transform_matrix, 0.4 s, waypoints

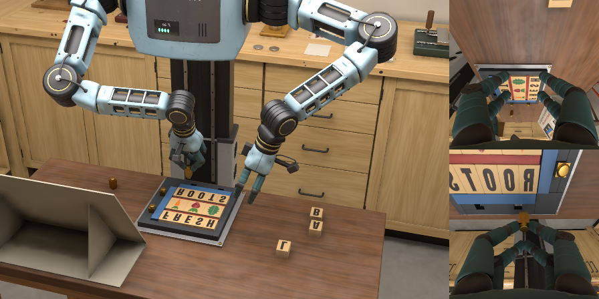R 196 32 93, -35 1 -94, -7 -100 2, 9, tips 19 -13 130, 19 13 130, -19 5 130, -19 -4 130. L 350 216 129, -2 -31 -95, 100 -9 1, 45, tips 19 31 131, 19 -31 131, -19 -31 131, -19 31 131. Base. Camera 1584 391 991, -84 -16 -51, -19 98 0
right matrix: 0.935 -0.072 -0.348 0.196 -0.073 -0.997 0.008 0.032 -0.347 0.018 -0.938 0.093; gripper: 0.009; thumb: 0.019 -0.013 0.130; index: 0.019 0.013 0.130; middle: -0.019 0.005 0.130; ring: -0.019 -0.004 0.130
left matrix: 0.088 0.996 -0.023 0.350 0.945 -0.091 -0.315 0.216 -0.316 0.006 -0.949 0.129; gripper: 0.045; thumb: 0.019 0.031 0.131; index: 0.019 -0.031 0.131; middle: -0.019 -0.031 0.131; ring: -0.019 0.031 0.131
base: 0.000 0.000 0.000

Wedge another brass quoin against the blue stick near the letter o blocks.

right matrix: 0.935 -0.090 -0.342 0.195 -0.087 -0.996 0.022 0.045 -0.343 0.009 -0.939 0.089; gripper: 0.000; thumb: 0.019 0.009 0.118; index: 0.019 -0.020 0.109; middle: -0.019 -0.026 0.107; ring: -0.019 0.027 0.106
left matrix: 0.088 0.996 -0.023 0.350 0.945 -0.091 -0.314 0.215 -0.315 0.006 -0.949 0.129; gripper: 0.046; middle: -0.019 -0.030 0.131; ring: -0.019 0.030 0.131
